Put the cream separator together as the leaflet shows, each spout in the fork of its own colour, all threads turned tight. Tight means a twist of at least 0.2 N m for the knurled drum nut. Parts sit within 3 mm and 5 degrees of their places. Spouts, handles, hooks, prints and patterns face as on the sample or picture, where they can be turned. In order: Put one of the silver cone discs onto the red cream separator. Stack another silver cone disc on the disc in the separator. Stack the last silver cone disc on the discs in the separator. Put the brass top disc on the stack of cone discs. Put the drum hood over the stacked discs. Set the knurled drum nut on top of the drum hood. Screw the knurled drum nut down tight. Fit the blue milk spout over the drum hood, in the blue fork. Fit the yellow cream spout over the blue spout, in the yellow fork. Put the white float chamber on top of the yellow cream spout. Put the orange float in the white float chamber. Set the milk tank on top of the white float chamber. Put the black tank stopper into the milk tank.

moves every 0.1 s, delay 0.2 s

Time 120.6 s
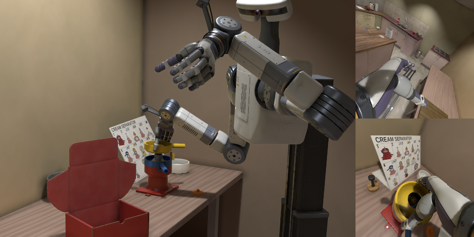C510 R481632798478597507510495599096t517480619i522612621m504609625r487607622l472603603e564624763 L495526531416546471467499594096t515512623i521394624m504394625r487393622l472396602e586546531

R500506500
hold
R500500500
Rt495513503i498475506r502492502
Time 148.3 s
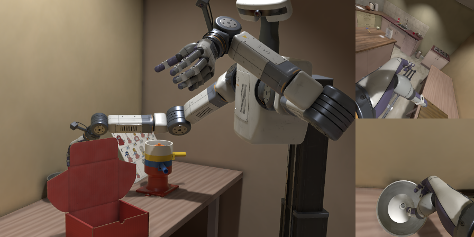C510 R394648766480597483435500576032t515514624i515579626m506543574r490540566l479539560e503597765 L495526531416546471467499594096t515512623i521394624m504394625r487393622l472396602e586546531

R500501499
hold
R500501499t500505500i500495500
R500507499500499500500
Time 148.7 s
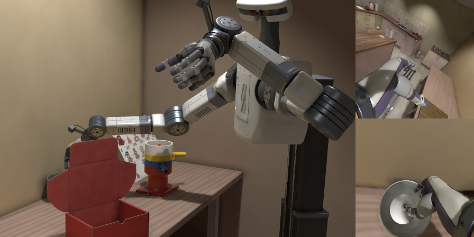C510 R393649765480597483435500576032t515514624i515579626m506543574r490540566l479539560e502597763 L495526531416546471467499594096t515512623i521394624m504394625r487393622l472396602e586546531

R500514499t500501500i500499500
R500524499t501508499i501492499m500500499r500500499l500500499
R500531499t500502500i500498500m501500500r501500500l501500500
R500535499t501508499i501491499m500500499r500500499l500500499
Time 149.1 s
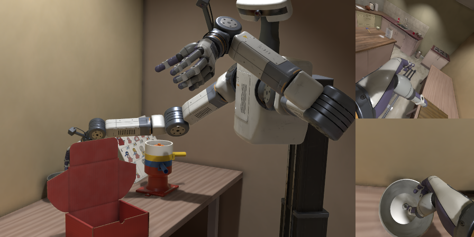C510 R393653765481597483434500575027t515518624i515576626m506543574r490540566l479539560e502597762 L495526531416546471467498594096t515512623i521394624m504394625r487393622l472396602e586546531

R499534499t499498500i499502500m500500501r500500501l500500501
R500529499t500498500
R500523499t499502500i499497500
R500518500i500496500
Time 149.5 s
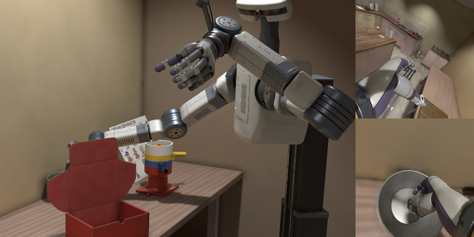C510 R393669764481597483434500575021t515522624i515572625m506543574r490540566l478539560e498598754 L495526531416546471467499594096t515512623i521394624m504394625r487393622l472396602e586546531

R500513501t500504500i500495500
R500508500t500504500i500495500
hold
Rt500503500i500495500
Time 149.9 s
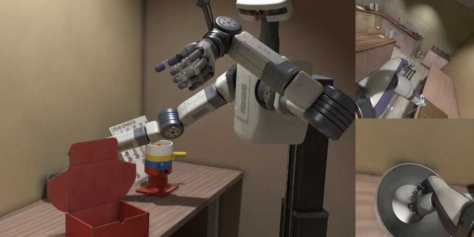C510 R393674764481597483434500575015t515525624i515568625m506543574r490540566l478539560e496597750 L495526531416546471467499594096t515512623i521394624m504394625r487393622l472396602e586546531

Rt501504499i501495498r500500499l501500499
Rt502517495i503482494m500500498r500500497l501500498
Rt503529489i505472488m500500497l501500497
Rt503533487i505469486m500500497r500500497
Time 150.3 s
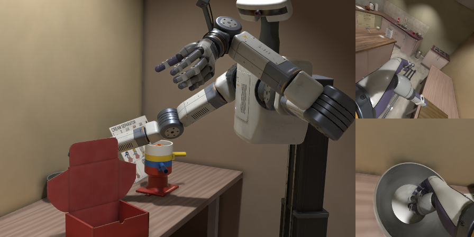C510 R393675764481597483434500575012t515527624i515565625m506543574r490540566l479539560e495597749 L495526531416546471467499594096t515512623i521394624m504394625r487393622l472396602e586546531

Ri506469486m500500497r500500497l501500497
R502494499t504533487m500500497r500500497
R504486497m500500497r500500497l500500498
R505475498500501500500t504533486m500500497r500500497l500500498
